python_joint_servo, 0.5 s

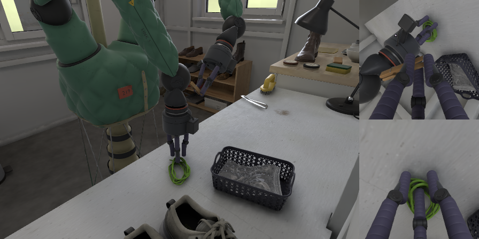R joints -3 42 38 82 -49 27 69, 491 -91 24, 0 0 -100, 34 94 0, 26. L joints 7 28 26 101 45 36 -46, 472 41 191, 0 -71 -71, 0 71 -71, 14. Torso joints 284. Camera 877 -496 440, -60 65 -47, 74 67 -2
right.servo_j([-0.060, 0.737, 0.664, 1.434, -0.850, 0.469, 1.197])
right.gripper.move(0.026)
left.servo_j([0.123, 0.490, 0.456, 1.765, 0.787, 0.637, -0.810])
left.gripper.move(0.014)
torso.move(0.284)

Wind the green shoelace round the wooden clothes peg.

right.servo_j([-0.059, 0.739, 0.662, 1.433, -0.848, 0.471, 1.194])
right.gripper.move(0.000)
left.gripper.move(0.000)
